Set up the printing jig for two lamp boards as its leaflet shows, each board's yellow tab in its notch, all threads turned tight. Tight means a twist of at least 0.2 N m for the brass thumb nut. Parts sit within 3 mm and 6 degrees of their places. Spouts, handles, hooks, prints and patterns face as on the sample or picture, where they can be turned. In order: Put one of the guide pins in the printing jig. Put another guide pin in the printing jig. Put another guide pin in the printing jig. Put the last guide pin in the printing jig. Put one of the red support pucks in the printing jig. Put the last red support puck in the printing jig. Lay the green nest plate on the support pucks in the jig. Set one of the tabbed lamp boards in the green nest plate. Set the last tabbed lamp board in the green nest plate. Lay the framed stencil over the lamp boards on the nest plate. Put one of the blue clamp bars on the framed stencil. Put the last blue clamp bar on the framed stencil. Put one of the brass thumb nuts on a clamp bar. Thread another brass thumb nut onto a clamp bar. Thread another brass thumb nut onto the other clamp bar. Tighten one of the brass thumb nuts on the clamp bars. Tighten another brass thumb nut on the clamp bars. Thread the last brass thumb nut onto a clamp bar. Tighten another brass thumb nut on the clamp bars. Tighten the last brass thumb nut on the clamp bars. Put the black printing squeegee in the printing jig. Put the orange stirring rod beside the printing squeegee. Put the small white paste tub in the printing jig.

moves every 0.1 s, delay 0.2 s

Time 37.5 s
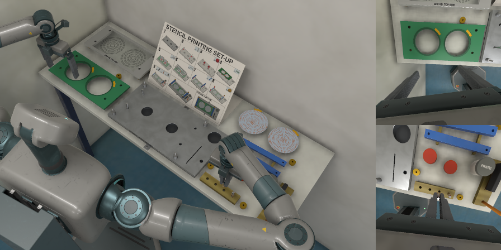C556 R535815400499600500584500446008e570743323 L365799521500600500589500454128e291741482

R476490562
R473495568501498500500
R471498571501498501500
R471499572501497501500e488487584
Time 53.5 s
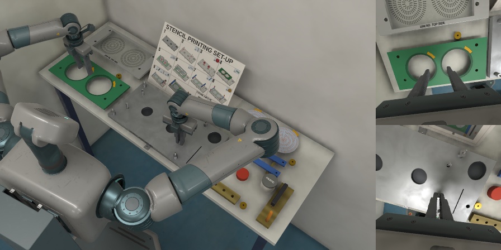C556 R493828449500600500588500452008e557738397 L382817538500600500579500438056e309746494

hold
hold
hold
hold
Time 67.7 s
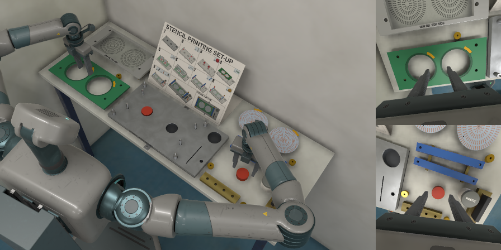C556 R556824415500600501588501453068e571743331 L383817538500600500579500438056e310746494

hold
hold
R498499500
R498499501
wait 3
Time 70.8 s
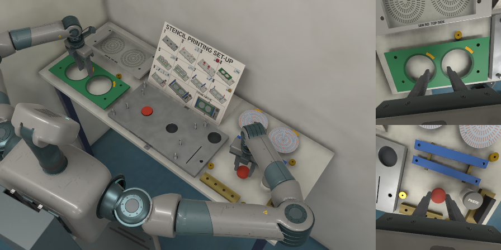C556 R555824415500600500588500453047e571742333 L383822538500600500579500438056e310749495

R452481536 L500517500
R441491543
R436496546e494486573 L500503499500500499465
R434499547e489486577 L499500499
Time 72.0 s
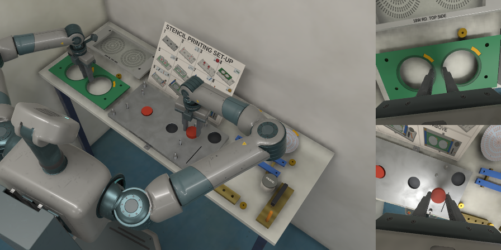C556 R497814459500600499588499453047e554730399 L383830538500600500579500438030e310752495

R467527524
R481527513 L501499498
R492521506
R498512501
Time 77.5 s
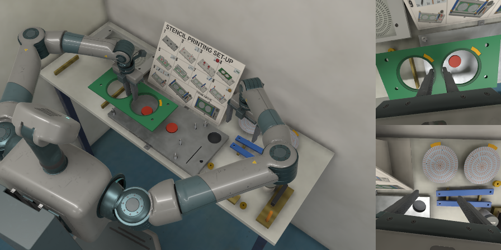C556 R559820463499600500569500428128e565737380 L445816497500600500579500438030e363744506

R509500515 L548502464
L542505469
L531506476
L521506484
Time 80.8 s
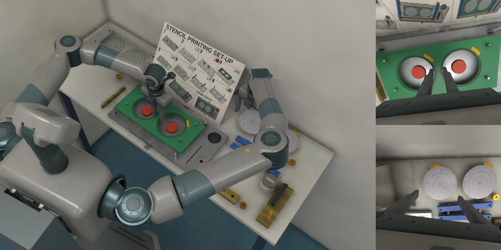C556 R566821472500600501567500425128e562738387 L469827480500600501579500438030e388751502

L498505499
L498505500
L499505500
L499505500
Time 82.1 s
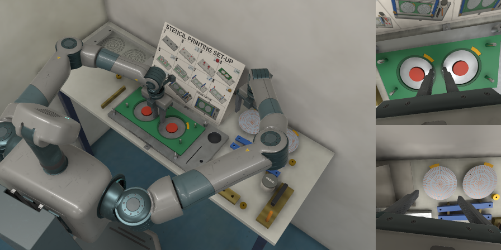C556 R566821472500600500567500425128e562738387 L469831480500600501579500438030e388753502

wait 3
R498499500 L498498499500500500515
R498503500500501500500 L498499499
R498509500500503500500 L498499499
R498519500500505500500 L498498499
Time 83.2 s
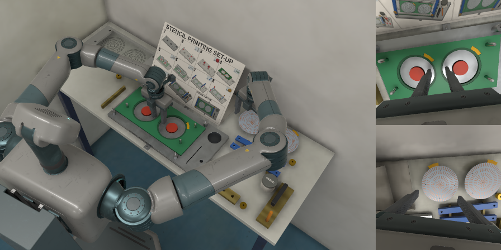C556 R565828472500600500563500422128e562742388 L469830481500600501579500438045e387752502

R500503501 L468456541500479500500
R502500502 L461464553500473500500
R505499504 L456475560500469500500
R506499505 L454486563500468500500
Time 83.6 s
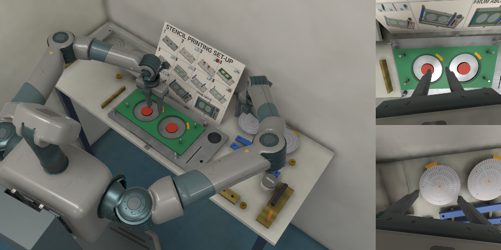C556 R566831472500600500560500420128e562744389 L462817491500600501589500454045e376744504

R507499506 L453493564500467500493
R507498506 L453497564500467500500
R507498505 L453499564500467500500e467499501
R506498504 L453499564500467501500
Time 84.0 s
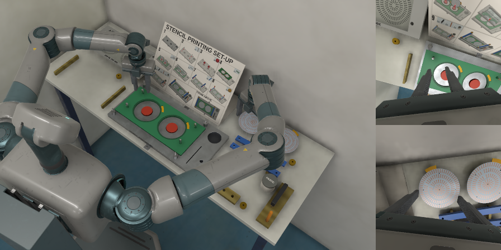C556 R568832475500600500560500420128e561745391 L445812514500600500600500494038e360743506

R505499503 L453499564501467501500
R503499502 L453499564501467500500
R502499502 L453499564501467500500
L453499565501467500500
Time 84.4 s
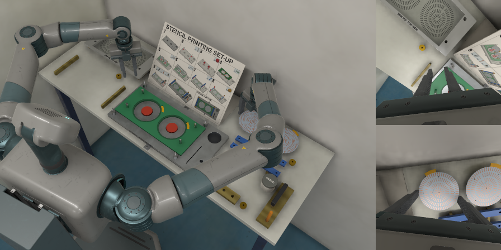C556 R570832476500600500560500420128e560745393 L432812533499600500596501527038e350743506

R500498500500500500494 L454499563501467500500
L457499558501470500500
L462499551501474500500
L472499538501480501500
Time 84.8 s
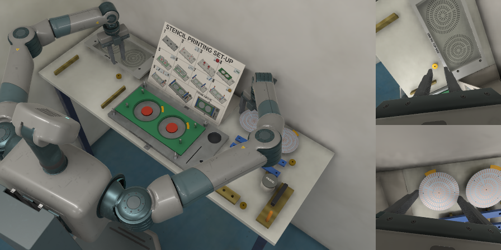C556 R571832477500600500560500420128e560745393 L416812555500600499579501561038e346744505

R499499499 L481499526501486501500
L490499513
hold
hold
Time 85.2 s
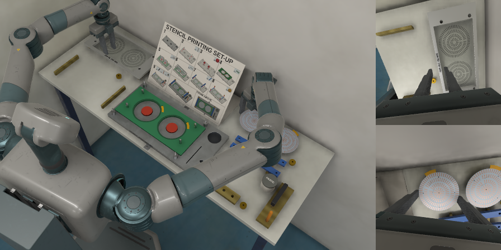C556 R571831477500600500560500420127e560745393 L407812568500600499563501578038e348744505

hold
L500499499
hold
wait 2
R499493498
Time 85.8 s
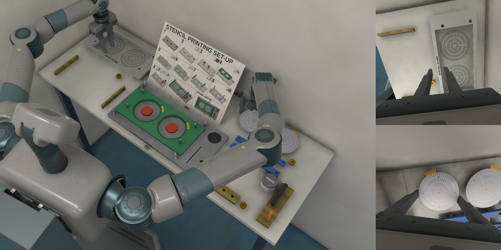C556 R571831477500600500560500420126e560745393 L406812568499600500562501579038e348744505

R498486497
R493473491500502500500
R486465483500504500500
R476466469500508500500e511477470
R466473456500511500500e514479460
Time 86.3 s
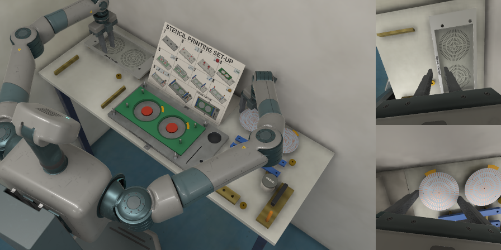C556 R569825475500600500558500419126e561742390 L406812569499600500562501578038e348744505

R457484444500513501500e515484454
R451492439500515501500
R448497436499516501500
R445499438499516501500
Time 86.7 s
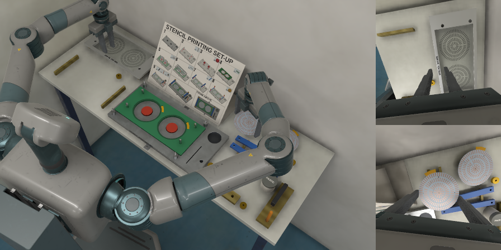C556 R558818461501600501548501413126e566735374 L406812568499600500562501578038e348744505

R439499446499516501500
R433500458499516502500e501496491
R427499481499516501500
R424499504499516501500
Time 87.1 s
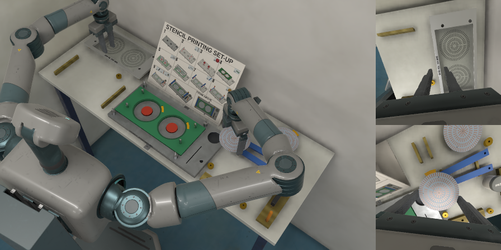C556 R540818442501600501531501405126e569734362 L406812568499600500562501579038e349744505

R425500526499516501500
R429500540500516501500e475492574
R432500547500516501500e468493578
R434499549501516501500e463492575
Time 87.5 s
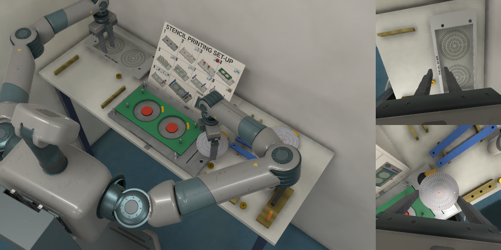C556 R516818443501600500513500401126e564731380 L406812568499600500562501579038e349744506

R435499549501516501500
R435499550501516500500
R436499550501516500500
R435499550501515500500e447502563
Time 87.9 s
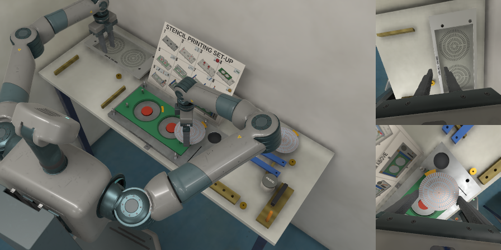C556 R492818462500600500492500400126e550729405 L406812568499600500562500578038e348744506

R436501550501515500500e444502558
R437504549501515500500 L500499498
R441512545501515500500
R448520540501513501500
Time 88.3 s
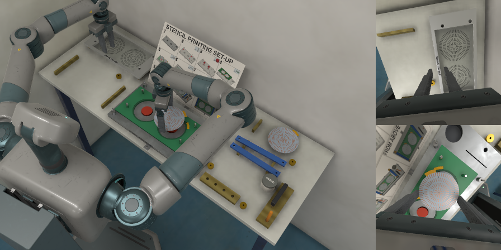C556 R470819479501600499474499403126e532729425 L406812569499600500562500578038e348744505

R461522530502510501500
R474519521502507501500
R487511511
hold
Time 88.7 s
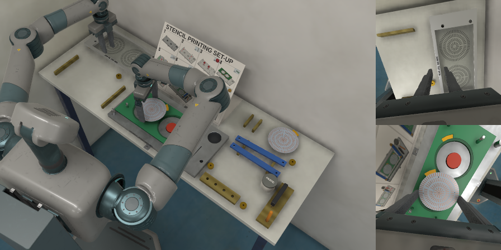C556 R456825490500600499462500407126e517735436 L406812569499600500562500578038e348744505

hold
hold
hold
hold
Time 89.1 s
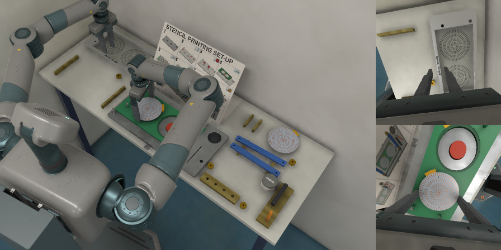C556 R453827492500600501460500408126e515736437 L406812569499600500562500578038e348744505

R501499498
R502499498
hold
hold
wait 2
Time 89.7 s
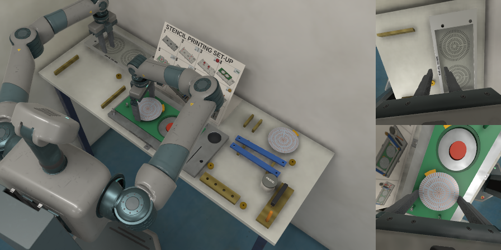C556 R454827492500600501460500408126e516736437 L406812569499600500562500578038e348744505

R499499499500500499500
R498500500
R497501500499500499500
R497501501499501499500
R498502500
R499504500
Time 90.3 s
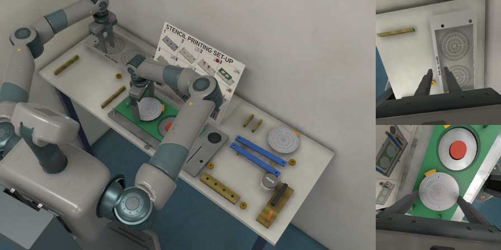C556 R453827492501600500460500408126e514737438 L406812569499600500562500578038e348744505

R500505499
R501506499
hold
hold
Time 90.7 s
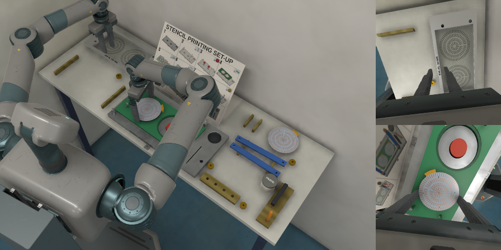C556 R452829493501600499460500409126e513738439 L406812569499600500562501578038e348744505

R500500498
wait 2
R500500498500500500510
hold
R501499498
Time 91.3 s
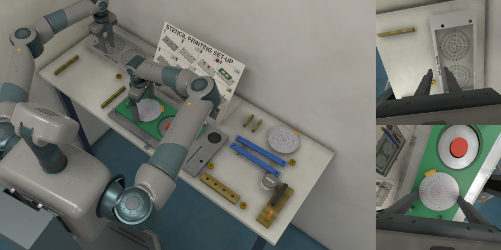C556 R453829493501600499460500409126e513738439 L406812568499600500562500578038e348744505

R501498499
R501495499
R500490499
R500484499
R500479498
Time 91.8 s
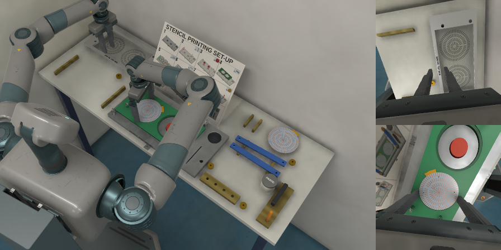C556 R453828493501600499460500409128e513737439 L406812569499600500562501578038e348744505

R500476498
R500475498
R501479499
R501483499
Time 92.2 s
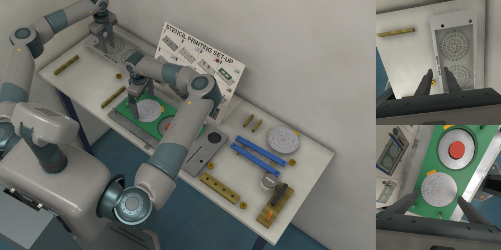C556 R452821492501600499460500409128e514733438 L406812568499600500562500578038e348744505

R500489499
hold
hold
hold
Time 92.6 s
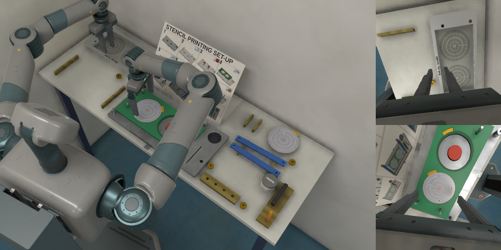C556 R453817493501600499460500409128e514731437 L406812569499600500562500578038e348744505

R507498497500499500500e503498498
R514495494500497500500
R528491490501494500500
R541486486501492500500
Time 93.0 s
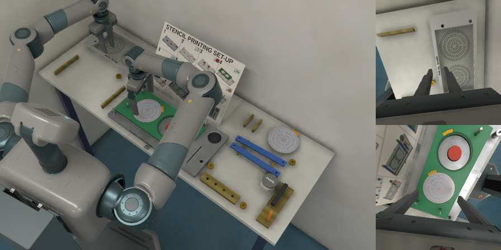C556 R455816492501600499461500408128e515730437 L406812569499600500562500578038e348744505

R556483482500490500500
R566482478500488500500
R571482476500486501500
R573482476500486501500e548495455
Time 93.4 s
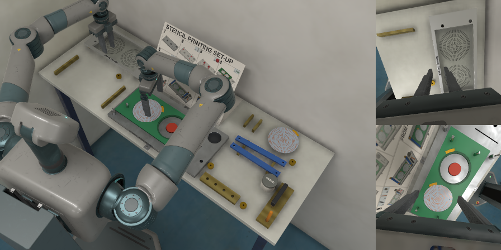C556 R473811486501600500473501404128e528727427 L406812568499600500562501578038e348744505

R573481475500486500500
R573481475499486500500
R573482475499486500500
R574482476500486500500
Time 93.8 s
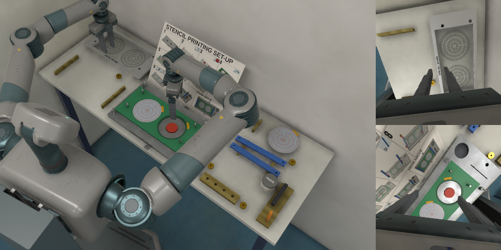C556 R495806480500600501487501401128e545725411 L406812568499600500562500578038e348744505

R574482476500486499500e530500454
R574483476500486499500e526500456
R573486476500486499500e522501459
R573490475500486500500
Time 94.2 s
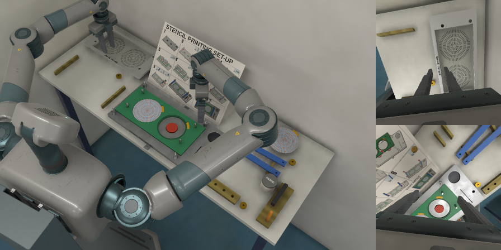C556 R520800473500600501504501400128e556725395 L406812568499600500562501578038e348744505

R573494475500486500500
R574497476500486500500
R573501476499486499500
R573504476499485499500
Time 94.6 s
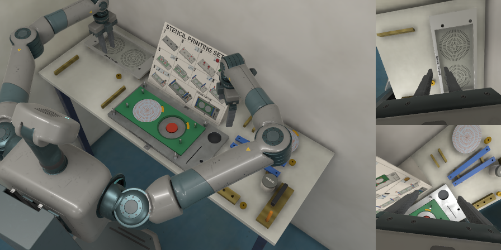C556 R544798465499600501520501402128e563728381 L406812568499600500562500578038e348744505

R572512476500485499500e509512479
R573521476500486500500
R572532476500486500500
R568540477500487499500
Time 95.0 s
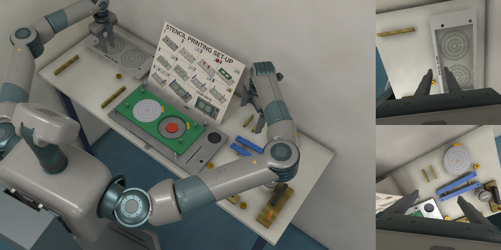C556 R569801458499600500536501407128e567732371 L406812568499600500562500578038e348744505

R559544480500489499500
R546541484500491499500
R530531489500494499500
R517521494
